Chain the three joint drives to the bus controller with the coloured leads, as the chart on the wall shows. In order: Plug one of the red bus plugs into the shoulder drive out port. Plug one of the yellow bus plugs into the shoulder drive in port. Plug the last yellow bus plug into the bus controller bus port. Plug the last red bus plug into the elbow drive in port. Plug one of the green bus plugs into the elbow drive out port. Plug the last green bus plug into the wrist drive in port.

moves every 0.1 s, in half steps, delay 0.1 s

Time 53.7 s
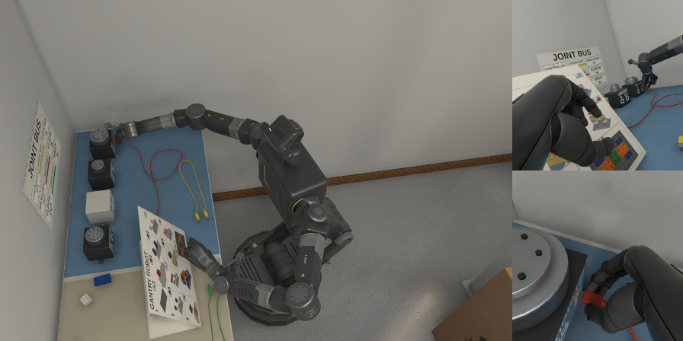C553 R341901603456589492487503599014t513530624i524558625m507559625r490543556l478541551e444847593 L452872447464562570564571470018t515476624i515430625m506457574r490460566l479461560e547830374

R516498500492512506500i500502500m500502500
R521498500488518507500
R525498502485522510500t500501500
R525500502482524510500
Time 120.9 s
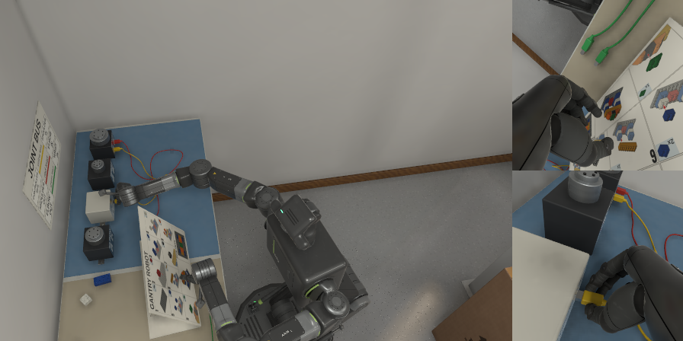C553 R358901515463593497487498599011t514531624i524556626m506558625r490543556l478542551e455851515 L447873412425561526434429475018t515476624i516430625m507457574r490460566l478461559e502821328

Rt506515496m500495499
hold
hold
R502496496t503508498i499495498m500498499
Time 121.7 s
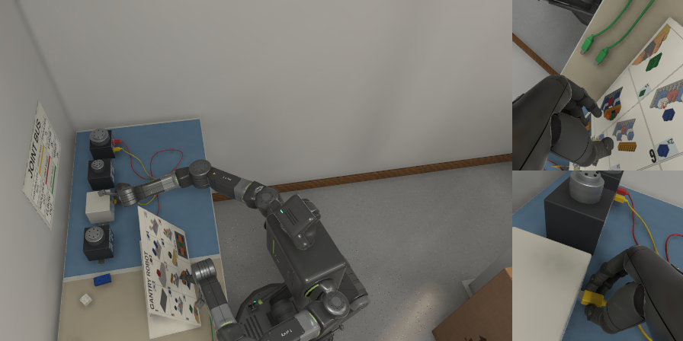C553 R358901515462593497487498599014t513530624i524558626m506559625r490543556l478542551e455851515 L447873412425561525434429475018t515476624i516430625m507457574r490460566l478461559e502821328

R517498502491512508500t500497500i500502500m500503500
R523500502485518513500t500498500i499503500m500503500
R525500502480524517500t500501500i499502499
R525502502479526518500t501502500i500504499m500502500r500499502l500499501
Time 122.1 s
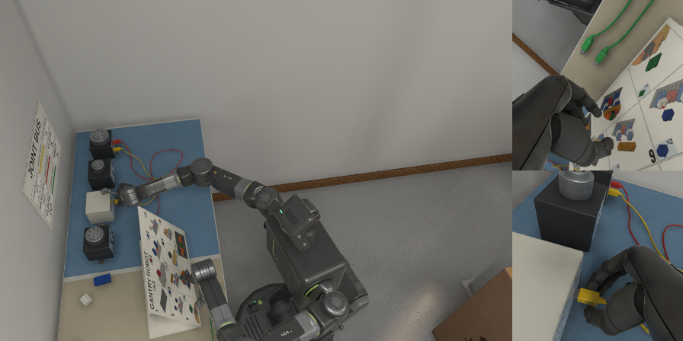C553 R360901514458590494494503600019t513527624i524561626m506562625r490543556l478542551e457851518 L447873411425561526434429475018t515476624i516430625m507457574r490460566l478461559e502820328

R524500501480524517500r500498506l501498505
R521500500483520514500t501501500r500499504l500498504
R516498500488516510500i500501500r500498506l501498506
R510498499r500499505
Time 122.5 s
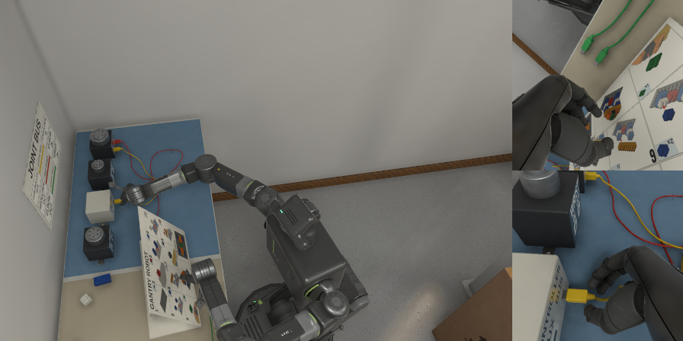C553 R364901515446584490509517598020t514529624i524564625m506564625r490542560l478540554e460851523 L447873412425561526434429475018t515476624i516430625m507457574r490460566l478461559e502820328

R504496499497502503500t501500500l501499504
hold
Rr500500501
hold
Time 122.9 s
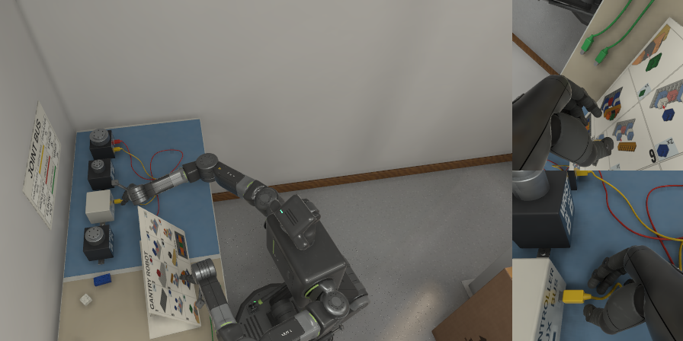C553 R364902515444582490512521597020t515529624i524564625m506564625r490540565l479539559e461851524 L447873411425561526434429475018t515476624i516430625m507457574r490460566l478461559e502821328

Rt500504500i500495500m500495500
R502498499
Rt500504500i500495500m500495500
R500498497t500504500i500494500m500494500
R499496498i500495500m500495500
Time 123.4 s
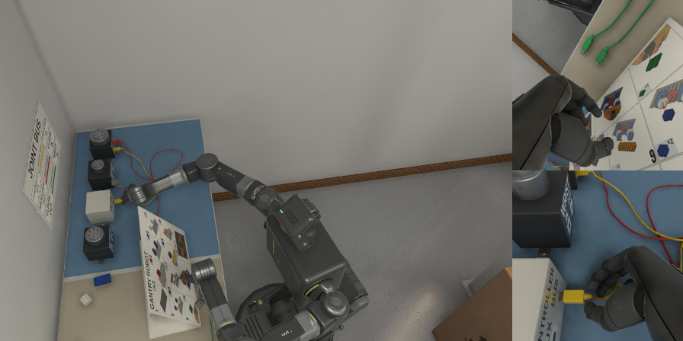C553 R364902515444582490512521597012t515533624i524560625m506560625r490540566l479539559e461851524 L447873412425561526434429475018t515476624i516430625m507457574r490460566l478461559e502821328

Rt500504500i500494500m500494500
Rt500504501i500494500m500494500
R500496497t500504500i500499499m500494499
Rt500499500m500494499
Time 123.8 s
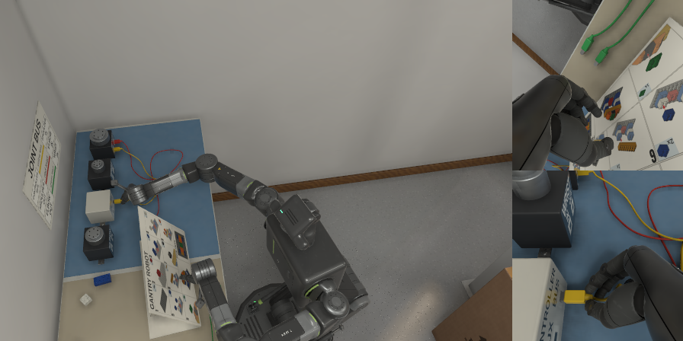C553 R364902515444582490512520597004t515536625i524555626m506554626r490540566l479539559e461852524 L447873412425561526434429475018t515476624i516430625m507457574r490460566l478461559e502821328

R497496497t501509497i498493498m500495498
R496496498t502523491i497486496m499490494r500500498l500501498
Rt505536483i495480492m498485490r500500497l501500497
R495496494500502500500t506539480i494479490m497483489
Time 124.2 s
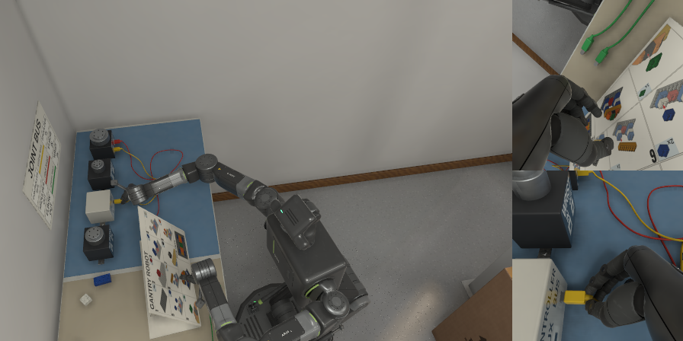C553 R364902515444582490512520597000t514537625i524553626m507550625r490540565l479539559e461852523 L447873412425561526434429475018t515476624i516430625m507457574r490460566l478461559e502821328

R491498489500506500500t506537480i494480490r500500497l501501497
R488498486500508500500m498484490r500500497l501501498
R485496482500510503500l500500498
R482496481500510503500i494480490r500500497l500500498
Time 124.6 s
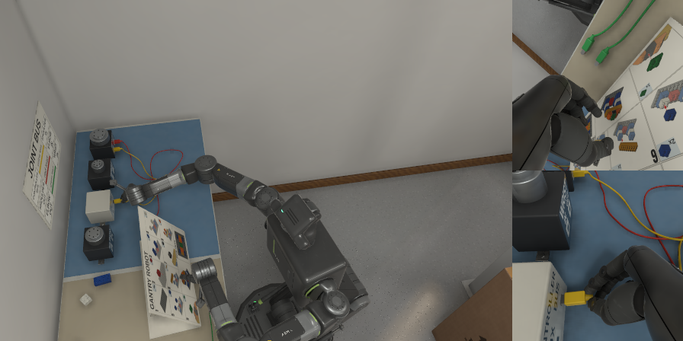C553 R363902515444583493517520597000t513540624i525552626m507549624r490540561l479540555e459852521 L448872412425561526434429475018t515476624i516430625m507457574r490460566l478461559e502821329

R478498480500508503500l500500498
R478498480498504501500
R478498480t508532482r500501498l500501498
R479498481497498503500
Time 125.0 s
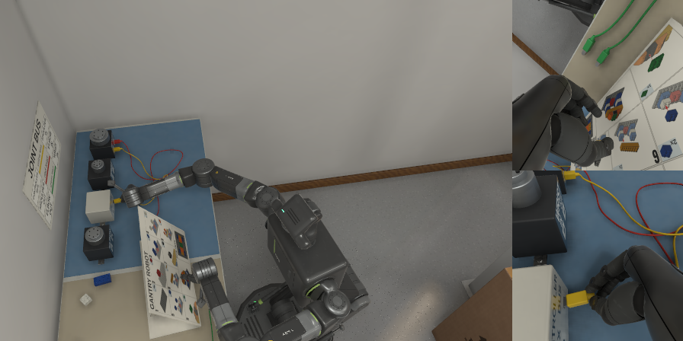C553 R363901515444583498524519595000t512543622i523554626m506549624r490540559l479540553e457853517 L448872412425561526434429476018t515476624i516430625m507457574r490460566l478461559e502821329

hold
Rr500501499l500501499
hold
hold
R479500478497498503500i495477489r499501499
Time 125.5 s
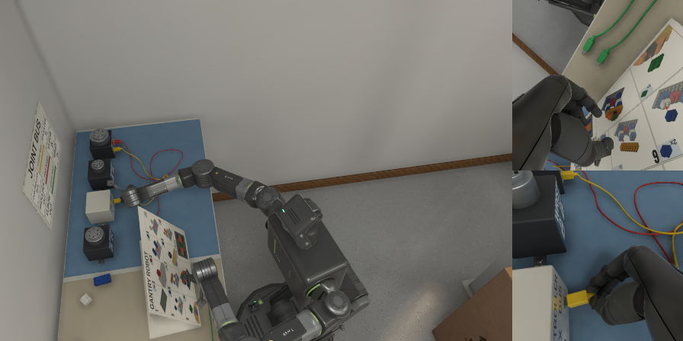C553 R363901515444583498526519595000t512543622i523554626m506550625r490542557l478541551e456853517 L448872412425561525434429475018t515476624i516430625m507457574r490460566l478461559e502821329

R479500475497502503500
R479498475498506504500
R481498474500506503500
R481498474498506501500
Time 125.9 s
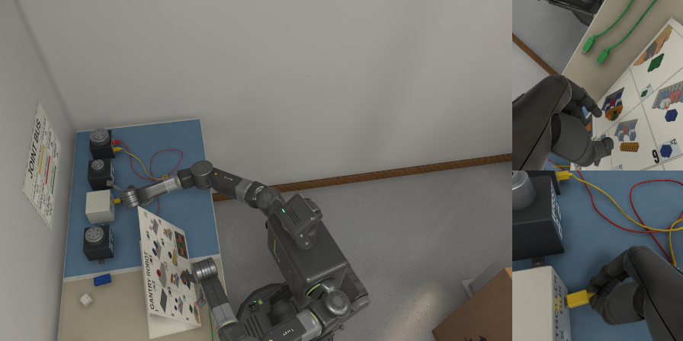C553 R362901515443582501530519593000t512544622i523555627m506550625r490542556l478542551e455853515 L448872412425561525434429475018t515476624i516430625m507457574r490460566l478461559e502821329

R479498475497504503500
hold
hold
R483496483
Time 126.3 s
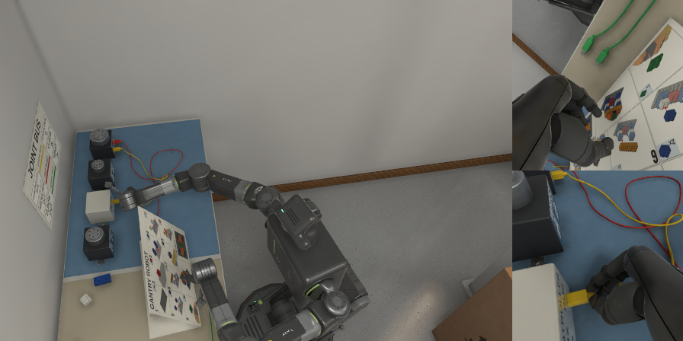C553 R362902513443582504534519592000t512544622i524555627m506550625r490542556l478542551e454854512 L448872412425561525434429475018t515476624i516430625m507457574r490460566l478461559e502821328

hold
hold
hold
R488496486498490501500
R492496491498482501500
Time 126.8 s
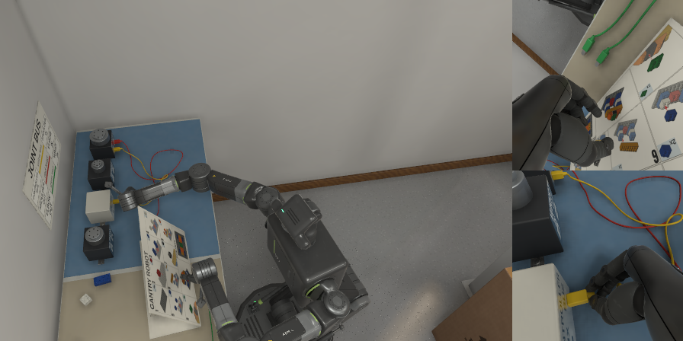C553 R362902513443582504534519592000t512544622i524555627m506550625r490542556l478542551e453854512 L448872412425561525434429475018t515476624i516430625m507457574r490460566l478461559e502821328

R499496496498474501500
R503496497498470501500
R507496499498472501500
R509496498498478501500
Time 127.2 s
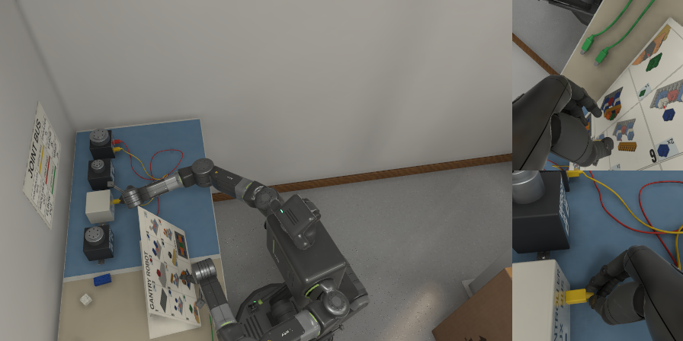C553 R362902514443582495520520596000t513544623i524555627m506550625r490542556l478542551e457853518 L447873412425561525434429475018t515476624i516430625m507457574r490460566l478461559e502821328

R507496496498486501500
hold
R501494494
R498494494
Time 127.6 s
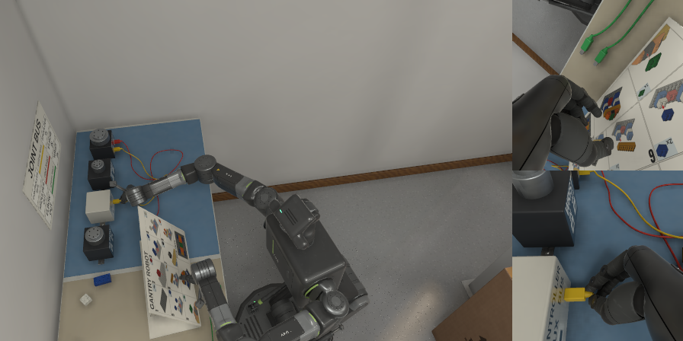C553 R363902514443582490513520597000t514544623i524555627m506549625r490542556l478542551e460852522 L447873411425561525434429475018t515476624i516430625m507457574r490460566l478461559e502821328

R496494493
R494494492
hold
hold
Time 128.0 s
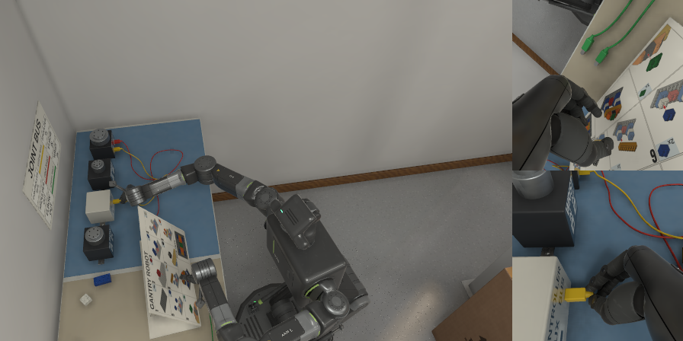C553 R362902514444582491513520597000t514544622i524555627m506549625r490542556l478542551e459852521 L447872412425561526434429475018t515476624i516430625m507457574r490460566l478461559e502821328

R498494494t506530484i495479491
R501494494t504519491i497485494m499492494r500500502l500499501
R503494495t502497500i499502498m500508499r500499504l501498506
R505492496t500480502i500512499m500518501r500499506l501498505
R514480498t500478502i500514499m501518501
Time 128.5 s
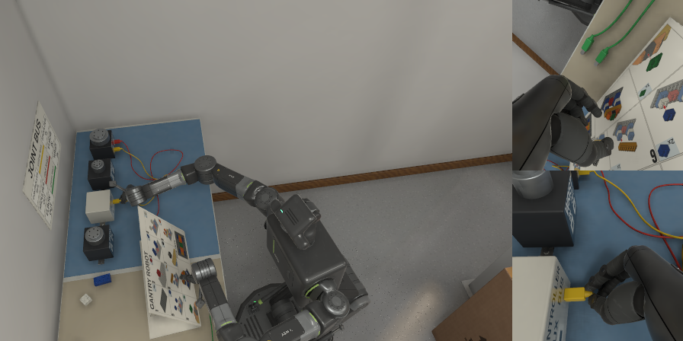C553 R362902514444582490513520597000t515544623i525556627m505550624r490542558l478540552e459852522 L447873412425561525434429475018t515476624i516430625m507457574r490460566l478461559e502821328

R528464503t500480501i500514499m501516501l500500502
R543446508t500493500i499507499m500507500r500500502l500500502
R553436510i499502500m500503500r500500502
R549438509t500502500i500499500r500500502l500500502
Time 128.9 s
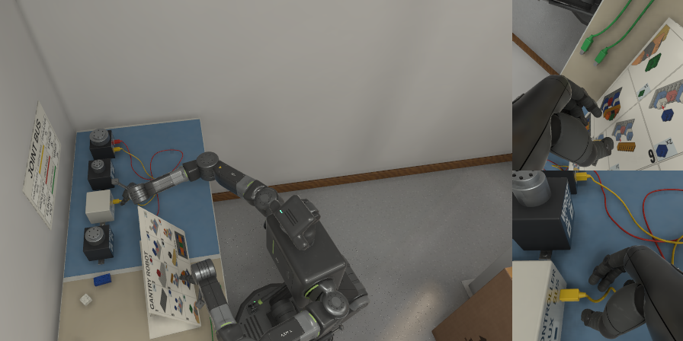C553 R367896514443582490512521597034t515522624i524571625m506570625r490541562l478539557e463850526 L447873411425561525434429475018t515476624i516430625m507457574r490460566l478461559e502821328

R541450505r500500502
R523468502i500499500l501500502
R510486499r500499501
hold
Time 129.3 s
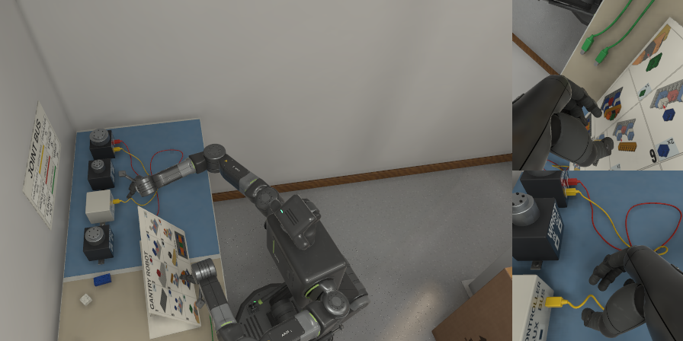C553 R374886516443582490512520597032t515524624i524570625m506570625r490541565l478539559e468845532 L447873412425561526434429475018t515476624i516430625m507457574r490460566l478461559e502821328

Rr500499501
hold
R503496500
hold
R503496500
R503496500
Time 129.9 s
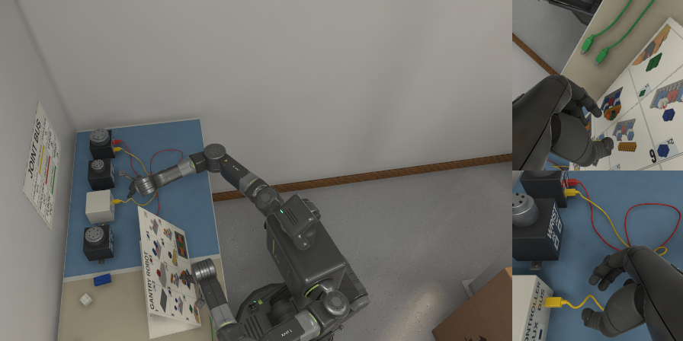C553 R375886516443582490512520597032t515524624i524570625m506570625r490540566l479539560e468845532 L447873412425561526434429475018t515476624i516430625m507457574r490460566l478461559e502821328

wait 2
Rt500499501i500502501m500499500
Rt500492502i499510502m499492496
Rt500479502i497523502m499477477
Rt500470499i493530498m500476462
Rt500472497i493525496m501484460
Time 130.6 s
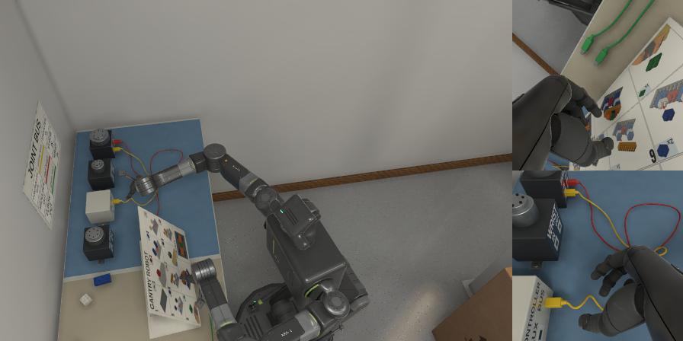C553 R375886516443582490512520597044t515511627i522586628m504554612r490540566l479539560e468845532 L447873411425561526434429475018t515476624i516430625m507457574r490460566l478461559e502821328

Ri494514496m501496474
Rm500498489
Rm500499494
Rm500499496
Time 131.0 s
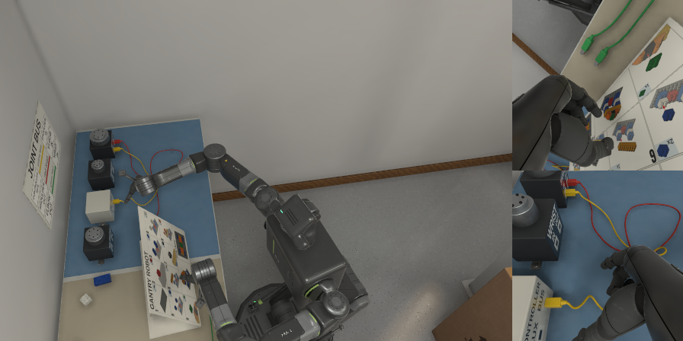C553 R375886516443582490512520597071t515488623i515606624m506544578r490540566l479539560e468845532 L447873411425561525434429475018t515476624i516430625m507457574r490460566l478461559e502821328

hold
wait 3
Lt500501500i500498500m499500501
Lt500509502i501489502m499499510
Lt500521502i503479502m498486535
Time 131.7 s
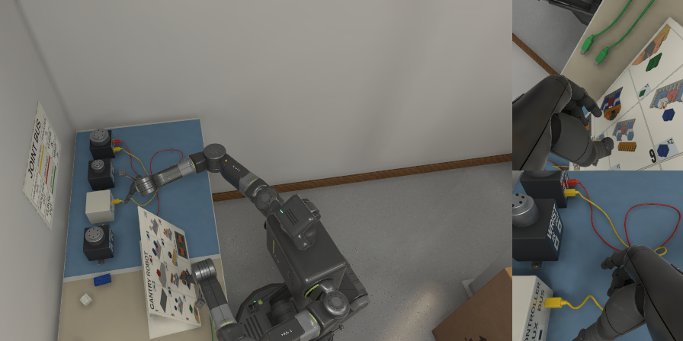C553 R375886516443582490512520597072t515488623i515606624m506543575r490540566l479539560e468845532 L447873411425561525434429475019t515476624i516429625m506457574r490460566l478461559e502821328

Lt500529500i505474500m498463547
Lt500528497i505478498m499442540
Li506484497m502455519
Lm502469503
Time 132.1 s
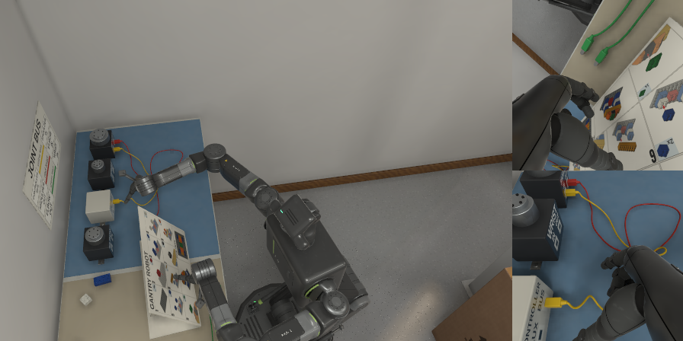C553 R375886516443582490512520597072t515488623i515606624m506543575r490540566l479539560e468845532 L447873411425561525434429475085t515507625i521400626m504414625r490460566l478461559e502821328

Li502496499
hold
hold
hold
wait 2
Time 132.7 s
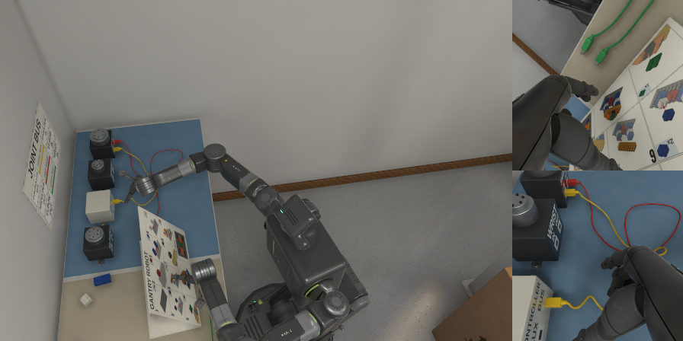C553 R375886516443582490512520597072t515488623i515606624m506543575r490540566l479539560e468845532 L447873412425561526434429475096t515512623i524394624m506394625r490460566l478461559e502821328

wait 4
R511488501503492497500t500505501i500489502 L507496489498504501500t500495501i500506501m500506500
R519480505507484496500t500510501i500483502 L512492477494510502500t500489501i500511501m500512500
R530472508512474495500t500513501i500484501 L517488465493514504500t500487501i500512500m500513500
R536468509515468493500t500513500i500488500 L522486458490518503500t500486500i500507499m500513500
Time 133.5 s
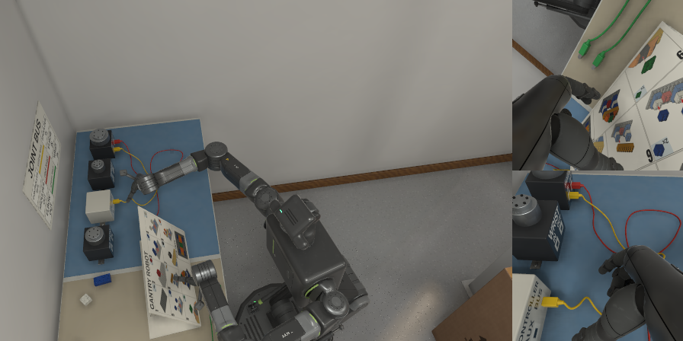C553 R377884516446583488505517598058t515495624i515593626m506543575r490540566l479539560e470844534 L448872409426561527434428480087t515505624i523403627m506402625r490460566l478461559e503820327

R536468509516466492500t500512500i500489500 L524486451488520505500t500487500i500508499m500512500
R534468506516464492500t500513500i500488500 L523486447487524506500t500487500i500511500m500512500
R531474503514464491500t500513500i500488500 L522486445487524506500t500486500i500512500m500512500
R528478500514464491500t500512500i500488500 L523486447485524504500t500488500i500512500m500512500
